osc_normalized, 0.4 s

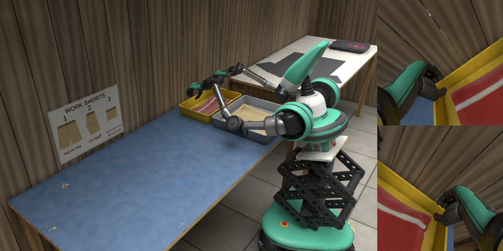R 795 -130 124, 34 3 -94, 93 8 35, 23, tips 15 28 124, 21 66 126, 4 66 125, -12 66 121, -28 68 109. L 797 107 126, 35 -1 -94, -94 5 -35, 23, tips 15 -28 124, 21 -66 125, 4 -66 125, -13 -67 122, -28 -68 110. Base. Camera -429 1649 1035, 55 -67 -50, -78 -63 -3

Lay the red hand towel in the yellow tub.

[-0.119, 0.001, 0.088, 0.003, 0.021, -0.001, 0.53, 0.000, 0.000, 0.000, 0.000, 0.000, 0.000, 0.000, 0.000, 0.000, 0.000, 0.000, 0.000, 0.000, 0.000, 0.000, -0.119, 0.000, 0.088, -0.003, 0.017, 0.001, 0.52, 0.000, 0.000, 0.000, 0.000, 0.000, 0.000, 0.000, 0.000, 0.000, 0.000, 0.000, 0.000, 0.000, 0.000, 0.000, 0.000, 0.000, 0.000]
